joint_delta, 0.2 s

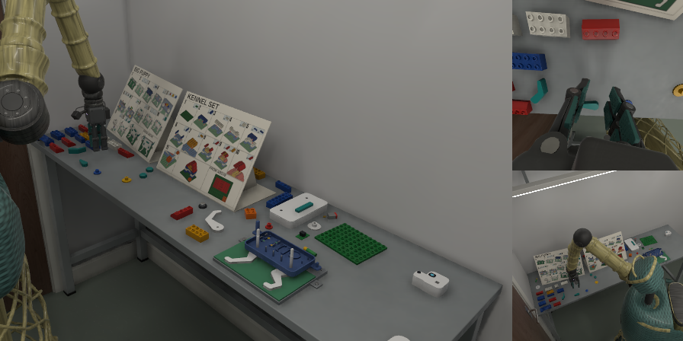R joints 139 6 -18 121 21 -20 40, 592 -394 75, -1 0 -100, -98 -21 1, 38. Torso joints 632. Base. Camera -1173 -406 781, 86 -29 -43, -31 -95 3

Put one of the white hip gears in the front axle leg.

R502503500502499502498500 B509500522
